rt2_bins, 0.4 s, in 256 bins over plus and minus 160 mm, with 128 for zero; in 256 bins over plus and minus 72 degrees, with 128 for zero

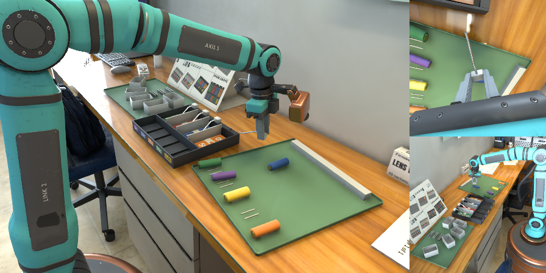R 678 109 98, 11 -5 -99, 83 55 6, 23. Camera 198 -577 561, 34 80 -50, 92 -39 0

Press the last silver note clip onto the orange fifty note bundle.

0 115 191 128 127 125 192 255
